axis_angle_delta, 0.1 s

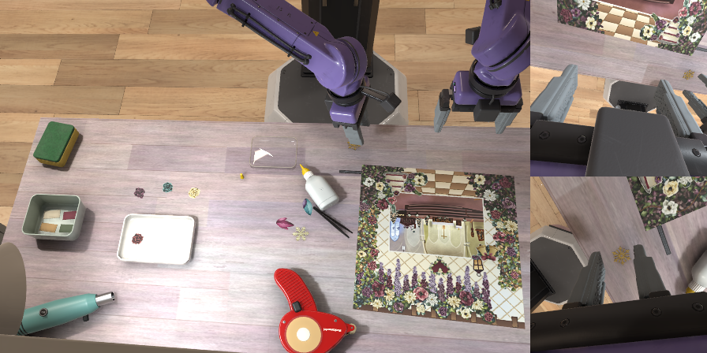R 494 43 64, 7 23 -97, 96 -27 0, 36. L 542 226 178, 0 0 -100, 0 -100 0, 94. Camera 1042 -18 993, -42 -12 -90, -8 99 -10

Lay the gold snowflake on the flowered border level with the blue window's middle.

right position: 0.0 0.0 -1.6; rotation: -0.01 0.03 -1.00 0.5
left position: 0.0 0.0 0.0
